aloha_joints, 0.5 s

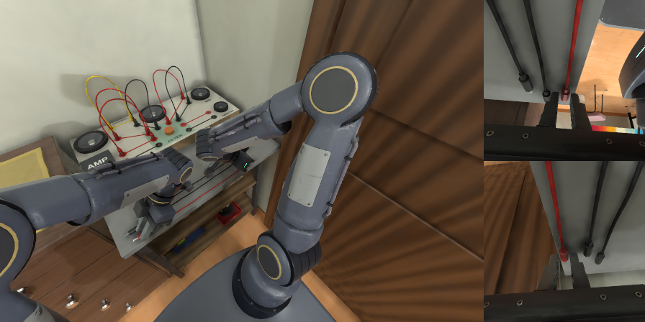R joints 7 15 18 123 -67 76 -43, 357 -338 22, 2 -64 -77, 100 3 0, 17. L joints -47 44 1 99 -35 90 -22, 344 48 21, -2 64 -77, -100 -3 0, 17. Torso joints 298. Base. Camera 32 -49 547, 50 -39 -77, -62 -79 0
[-0.815, 0.765, 0.022, 1.721, -0.616, 1.576, -0.383, 0.15, 0.130, 0.260, 0.312, 2.152, -1.162, 1.333, -0.758, 0.15, 0.298, 0.000, 0.000, 0.000]

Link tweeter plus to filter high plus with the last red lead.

[-0.813, 0.775, 0.021, 1.727, -0.619, 1.560, -0.374, 0.00, 0.131, 0.277, 0.307, 2.156, -1.172, 1.323, -0.741, 0.00, 0.298, 0.000, 0.000, 0.000]
